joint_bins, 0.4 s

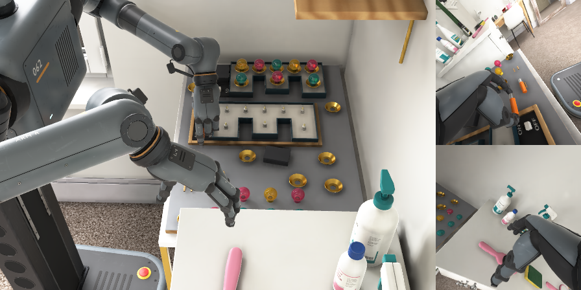R joints 72 111 -58 131 -92 61 -135, 449 -241 1162, -1 -1 -100, 100 1 -1, 96, tips 17 -13 122, 29 106 123, 6 107 125, -18 107 121. L joints -16 57 -15 129 73 -61 -48, 364 224 853, 0 0 -100, -25 97 0, 29, tips 16 -14 123, 26 -74 125, 6 -44 65, -13 -41 57. Torso joints 727. Camera 586 -766 1850, -13 68 -72, 99 15 -3

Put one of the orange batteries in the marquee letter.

128 128 128 128 128 128 128 255 128 128 128 128 128 128 128 128 128 128 128 128 117 142 164 98 176 118 80 37 128 128 128 128 128 128 128 128 127 128 126 127 128
